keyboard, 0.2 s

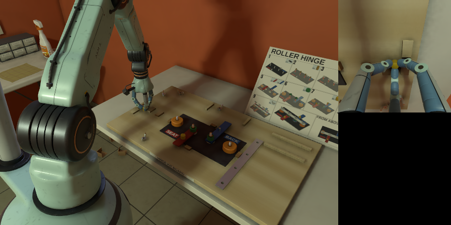R -131 608 926, 0 100 0, -32 0 95, 12, tips 0 -14 146, 13 8 146, -11 7 146. Base. Camera 650, -2 57 82, 100 4 0

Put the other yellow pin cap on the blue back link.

> r1 x12
